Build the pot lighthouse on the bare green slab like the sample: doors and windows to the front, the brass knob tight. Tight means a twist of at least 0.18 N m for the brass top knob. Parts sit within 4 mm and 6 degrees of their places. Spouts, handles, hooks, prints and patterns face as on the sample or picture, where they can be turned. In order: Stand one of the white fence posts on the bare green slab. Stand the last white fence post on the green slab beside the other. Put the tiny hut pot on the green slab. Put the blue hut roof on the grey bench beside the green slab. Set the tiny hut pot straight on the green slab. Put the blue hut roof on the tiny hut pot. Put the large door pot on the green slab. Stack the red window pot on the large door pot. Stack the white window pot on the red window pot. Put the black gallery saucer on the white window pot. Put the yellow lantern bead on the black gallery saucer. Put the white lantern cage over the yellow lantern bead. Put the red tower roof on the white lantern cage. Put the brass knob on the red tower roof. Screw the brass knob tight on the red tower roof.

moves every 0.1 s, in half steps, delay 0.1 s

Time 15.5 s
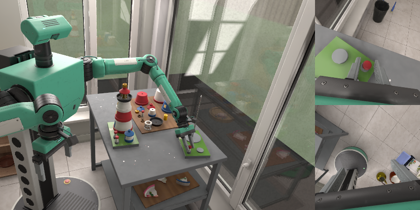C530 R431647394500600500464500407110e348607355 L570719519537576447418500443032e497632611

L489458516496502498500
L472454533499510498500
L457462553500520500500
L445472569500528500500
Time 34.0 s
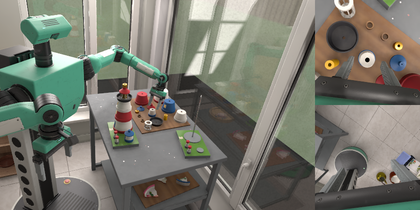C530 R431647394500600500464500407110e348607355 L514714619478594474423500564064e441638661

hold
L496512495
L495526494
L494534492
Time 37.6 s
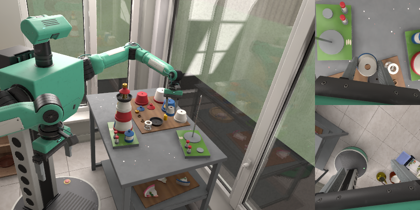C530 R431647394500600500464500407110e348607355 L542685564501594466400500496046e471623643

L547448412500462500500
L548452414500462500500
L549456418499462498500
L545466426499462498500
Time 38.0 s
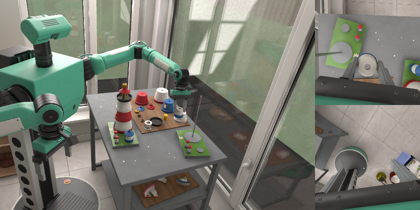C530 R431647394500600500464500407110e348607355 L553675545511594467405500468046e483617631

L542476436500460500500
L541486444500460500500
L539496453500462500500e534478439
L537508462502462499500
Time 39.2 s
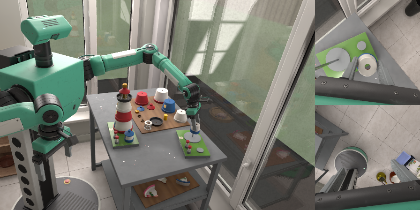C530 R431647394500600500464500407110e348608355 L576690527531594486462499407046e499613602

L524550502502460499500
L524552502500460500500
L524552502499462498500
L524552502502462499500
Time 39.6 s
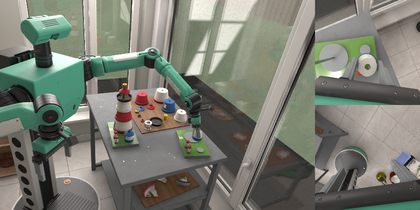C530 R431647394500600500464500407110e348608355 L581701527534594496491499400046e503617593

L524550502500462500500
L523548500500462500500
L520546503500466500500e513548458
L514536502502472499500e509544466
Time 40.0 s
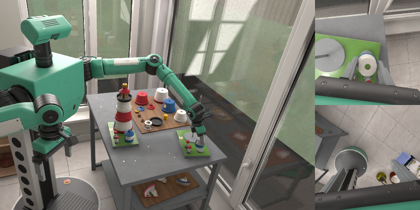C530 R431647394500600500464500407110e348608355 L587712527533594506518499402046e506625584

L510526503500480497500
L506510501499490498500
hold
L498498501500500500500
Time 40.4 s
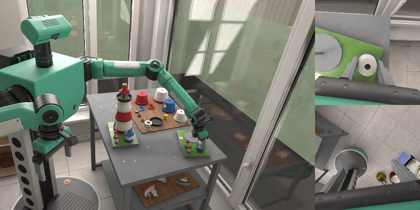C530 R431647394500600500464500407110e348608355 L588716527533594508527499404046e506628581

L497498502
hold
L500502503
L501506504
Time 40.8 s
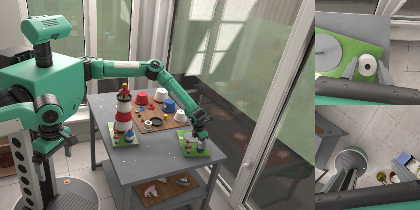C530 R431647394500600500464500407110e348608355 L588716527533594509527499404046e506629581

L501508504
L501508504
L500510503
L498510501
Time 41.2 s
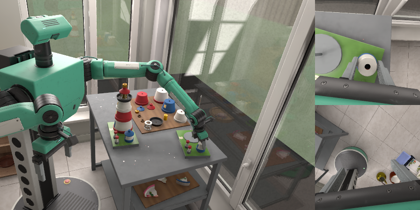C530 R431647394500600500464500407110e348608355 L589719527533594509527499404046e507630580

L496510501
L497510502
L498510501
L498510501
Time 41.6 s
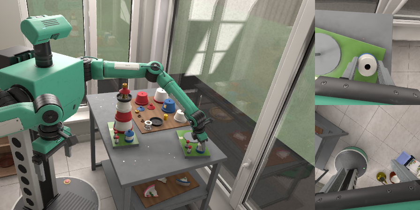C530 R431647394501600500464500407110e348608355 L589720527533594509527500404046e507631580

L498510501500500500500
hold
hold
L500500503
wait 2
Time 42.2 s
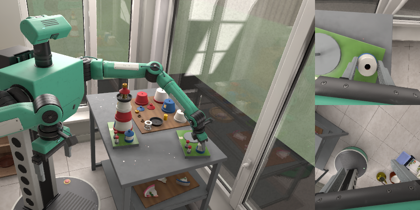C530 R431647394500600500464500407110e348608355 L589720527533594509527500404046e507631580

hold
hold
hold
L498500501500500500513
L497500502
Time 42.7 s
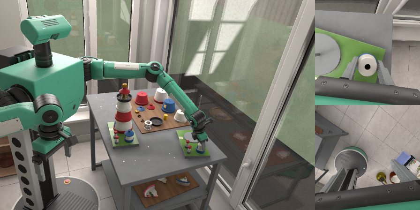C530 R431647394500600500464500407110e348608355 L589720527533594509527500404050e507631580

hold
L496480501
L490460500500500500471
L470450503
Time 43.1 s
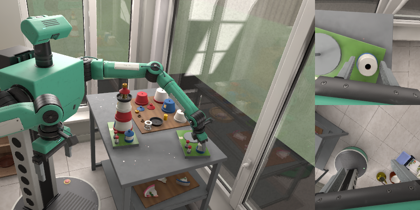C530 R431647394500600500464500407110e348608355 L589718527533594509527500404059e506629581

L444456509502502499500
L422466519500502497500
L406474528500502497500
L401484542500504497500e473492588
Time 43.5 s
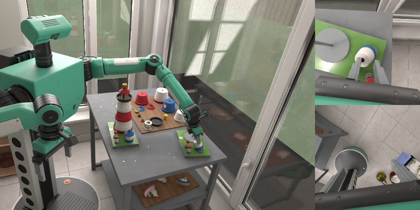C530 R431647394500600500464500407110e348608355 L576710529535593509526500404030e503620594

L403488551
L410494563500504497500
L417496570500504497500e455510594
L425502579502504499500e449522596
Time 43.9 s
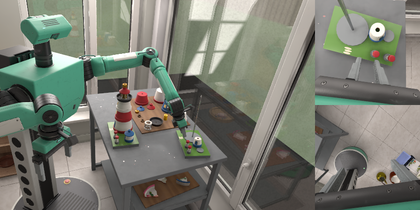C530 R431647394500600500464500407110e348608355 L556708541538592508523499403030e494620615

L432504586502504499500
L436506591500504497500
L437508590500504497500e425532594
L439506591500504497500e419536586
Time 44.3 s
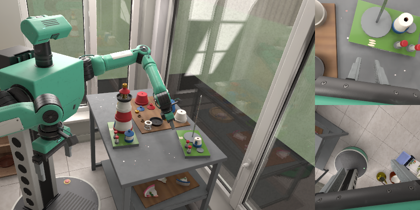C530 R431647394500600500464500407110e348607355 L542709559540591507520499402030e480626636

L439506591502504496500
L440506590502504496500
L440508590500504497500
L440508590500504497500
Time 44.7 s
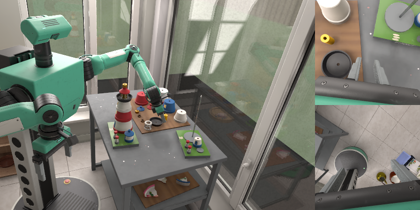C530 R431647394500600500464500407110e348608355 L529710578543590507517500401030e458632653

L439506589502504496500
L439506589502504496500
L439506589499502496500
L440506590499502496500e358528532
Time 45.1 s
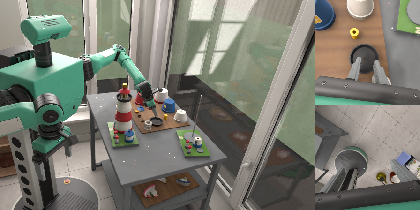C530 R431647394500600500464500407110e348607355 L517712598545589506514500401030e431638664

L439506589502504496500
L439508589502504496500
L437508590500504497500
L442506586500504497500e380498493
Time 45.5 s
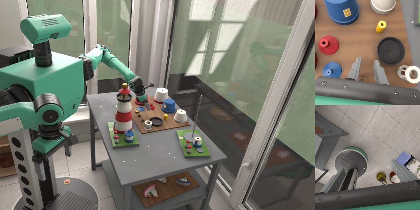C530 R431647394500600500464500407110e348607355 L504714617548588505512500401030e401641667

L445504584502504496500
L455504569
L464502552500502497500
L480502530
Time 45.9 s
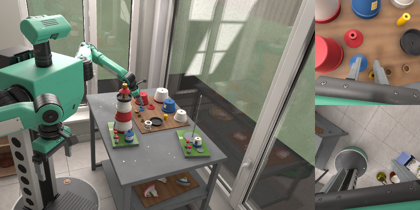C530 R431647394500600500463500407110e348607355 L493715633550587505509500400030e383638664

L491500512
hold
hold
L503514500
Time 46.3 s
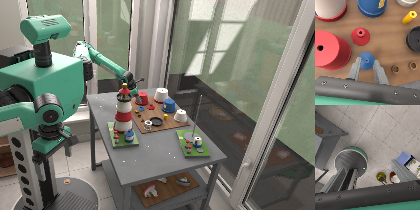C530 R431647394500600500464500407110e348607355 L492716636550586505509500400030e381638664

L508528501
L511534502
L508534501e520518503
L506528501e514516502
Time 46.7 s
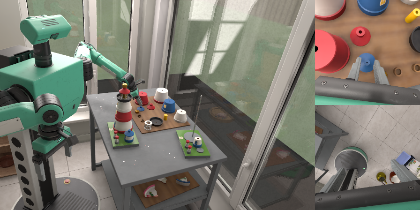C530 R431647394500600500464500407110e348607355 L494722636550586505508500400030e386640664

L503518500e511508502
L502508499e508504501
Le503502500
hold
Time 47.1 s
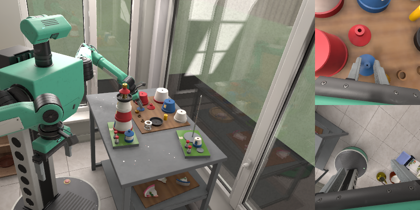C530 R431647394500600500464500407110e348607355 L495725636550586504509500400030e387642665

L497498502500500500479
hold
hold
hold
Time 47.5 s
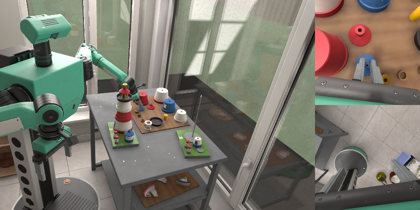C530 R431647394500600500464500407110e348607355 L495725636550586504509500400013e387641665

hold
L499498498500500500495
hold
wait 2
L499474498
